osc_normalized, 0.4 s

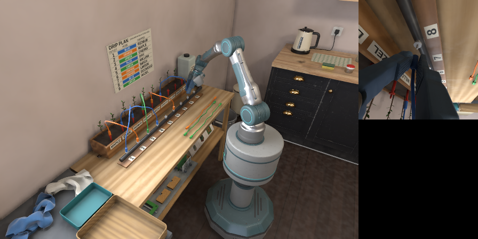R 504 -354 99, 32 31 -89, -62 78 5, 12. Base. Camera 170 1177 1001, 21 -78 -60, -97 -25 -1

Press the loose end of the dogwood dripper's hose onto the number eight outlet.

[-0.001, -0.003, -0.036, 0.000, 0.000, 0.000, 1.00, 0.000, 0.000, 0.000]
